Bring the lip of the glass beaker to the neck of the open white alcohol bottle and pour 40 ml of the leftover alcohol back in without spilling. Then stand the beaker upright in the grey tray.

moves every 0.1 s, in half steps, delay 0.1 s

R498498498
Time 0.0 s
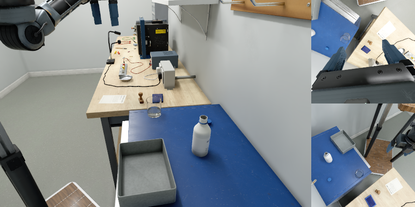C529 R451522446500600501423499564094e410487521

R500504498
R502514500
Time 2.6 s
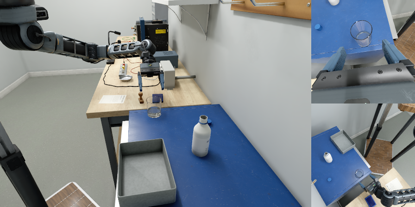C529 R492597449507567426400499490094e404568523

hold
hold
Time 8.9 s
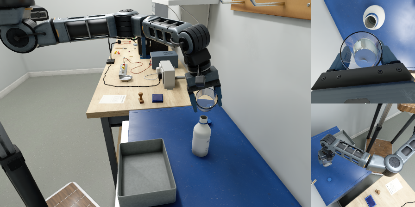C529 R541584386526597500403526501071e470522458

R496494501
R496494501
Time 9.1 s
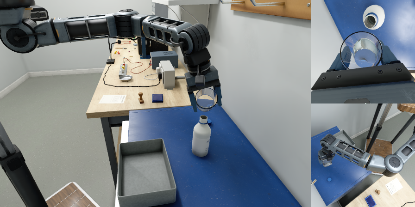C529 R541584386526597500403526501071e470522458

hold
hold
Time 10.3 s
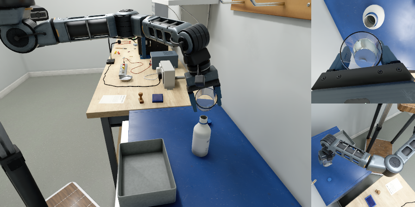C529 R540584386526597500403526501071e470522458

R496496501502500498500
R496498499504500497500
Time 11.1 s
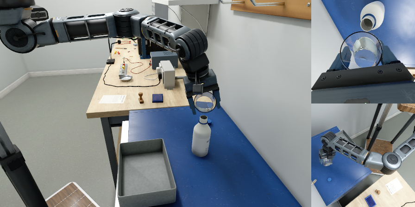C529 R540586386529595512404529505071e471521452

R496490501519500495500
R496486503517500495500
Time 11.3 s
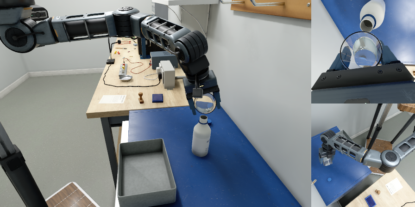C529 R540585386531593518405530507071e471519449

R498486502517500495500
R498486502517500495500
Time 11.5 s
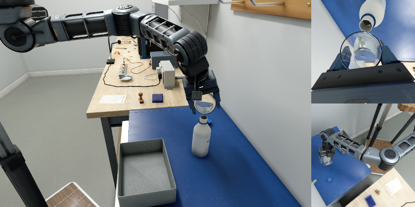C529 R540585386533591524405531509071e471518447

R496488501515500496500
R496486501514498496500
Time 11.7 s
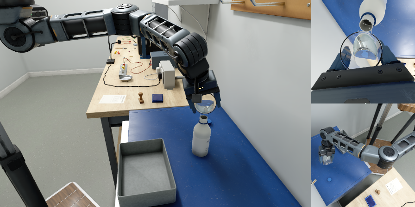C529 R540584386534589529406532511071e472517444

R496488501512500496500
R498490498510500496500
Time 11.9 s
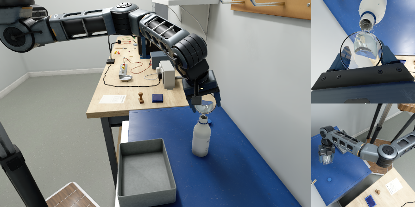C529 R540583386535588533406533512071e472516442

R498492500510500496500
R496492499510500498500
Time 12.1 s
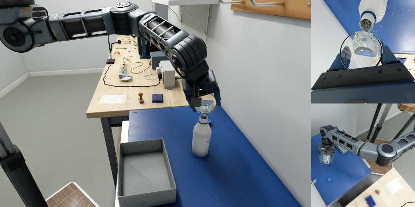C529 R540583386536586536407534513071e472516441

R496492501508500499500e499488484
R498490500506500497500e500490488
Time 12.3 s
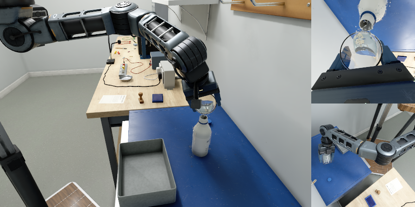C529 R540583387536585539407533514071e472515439

R498490500506500497500
R496492499508500499500
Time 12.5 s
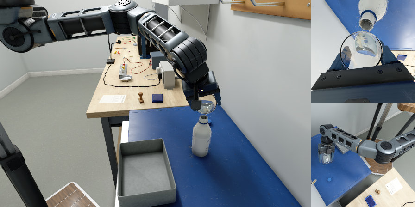C529 R540582387537584540407534515071e472514438

R496492499508500499500
R496490499508500497500
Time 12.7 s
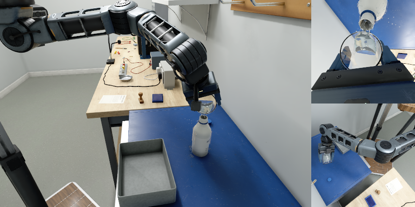C529 R540582386537582543407534516071e472514437

R498490500508500497500
R498490498508500499500
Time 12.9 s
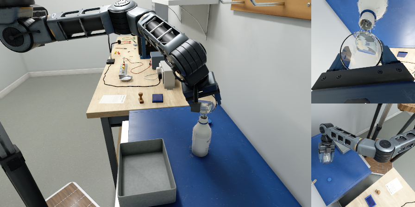C529 R540581387538581545408535517071e472514436

R496492501508500499500
R496492501508500497500
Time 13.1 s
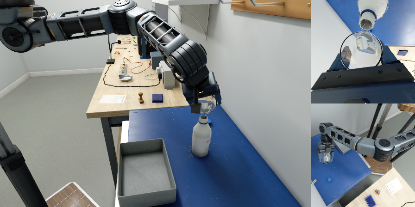C529 R540581386538579547408534518071e472514434

R496492501508500497500
R498490498508500497500
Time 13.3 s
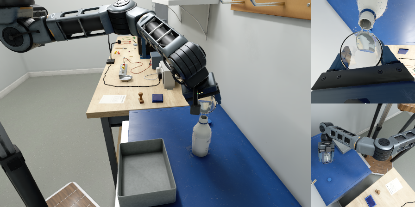C529 R540580387539578549408535519071e471514433

R498492498508500499500
R496494499506500499500
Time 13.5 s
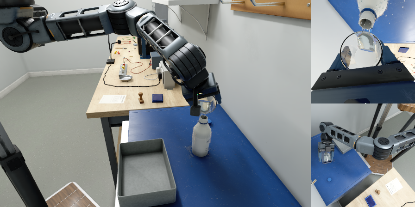C529 R540580386540576551408535520071e471514432

R496498501496500501500
R498502500486500502500
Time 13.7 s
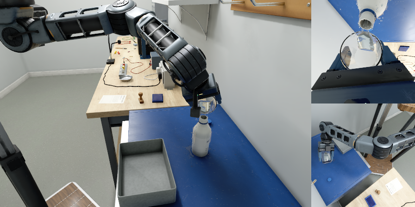C529 R540580386540576551408535520071e471514432

R498508500475500506500e501502542
R496512499467500509500e500504553
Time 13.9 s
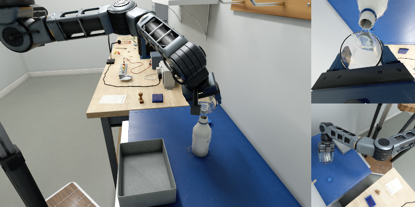C529 R540581386538581544408534517071e472514436

R498514500463500510500
R498514498463500508500
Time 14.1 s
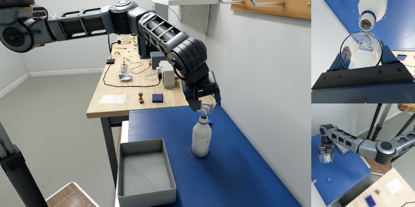C529 R540583386535588533406533512071e472515442

R497510496467500507500
R495506497471500507500
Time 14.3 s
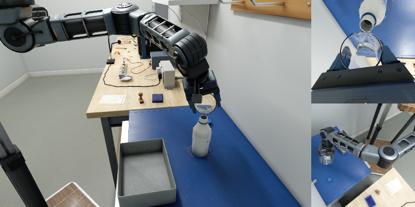C529 R540585386532592522405531508071e471518448

R497502496479500505500
R498500498486500504500
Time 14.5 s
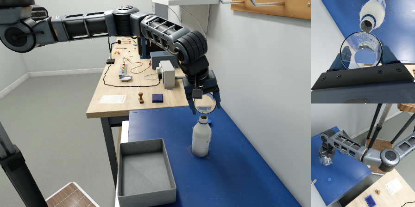C529 R540586386530594514405530505071e471520451

hold
R496494501498500500500
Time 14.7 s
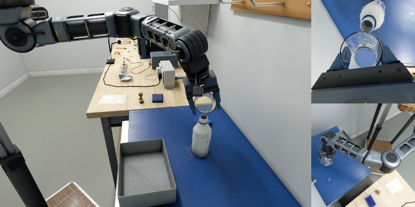C529 R540586385529595512404529504071e471520452

hold
hold
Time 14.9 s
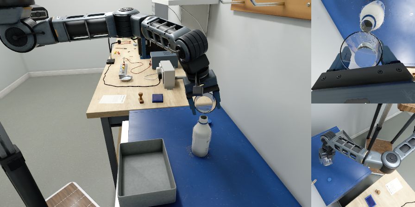C529 R540586386529595511404529504071e471520453

R498496498
hold
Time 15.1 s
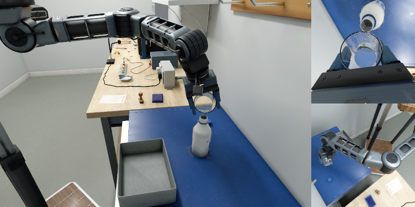C529 R540586386529595511404529504071e471521453

hold
hold
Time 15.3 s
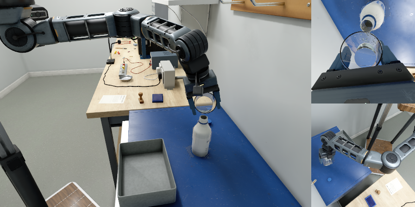C529 R540586386529595511404529504071e471521452

hold
hold
